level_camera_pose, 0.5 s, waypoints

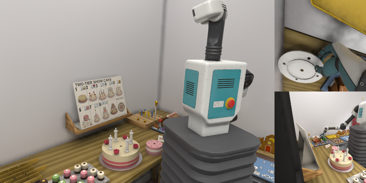R 511 649 1574, -42 42 80, 19 91 -38, 19, tips 15 30 124, 24 64 125, 6 64 125, -10 40 66, -21 39 60. Base. Camera 691, 1 25 97, 100 -4 0
R628662643458542580519591462019t500500500i500500500m500500500r500500500l500500500 B500500500

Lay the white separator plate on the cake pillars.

R627662645458542580519591462018t500502500i500498500m500498500 B500500499
